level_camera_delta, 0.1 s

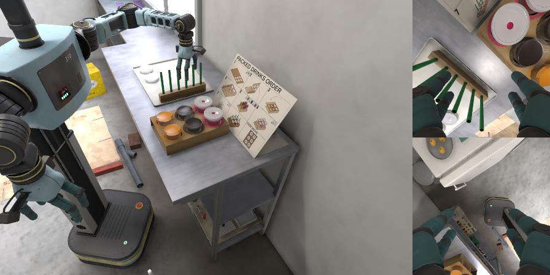R -328 510 285, 0 100 1, -100 0 5, 84, tips 18 -50 132, 19 50 131, -19 50 131, -19 -50 131. L -82 602 1059, 1 100 0, -33 0 -94, 91, tips 19 54 132, 19 -54 131, -19 -54 131, -19 54 131. Base. Camera 1698, 1 70 71, 100 -1 0

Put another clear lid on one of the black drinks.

R500500500500500500500i500500500m500500500r500500500 L450501560500502501501t500500500i500500500m500499500r500500500 B500500500
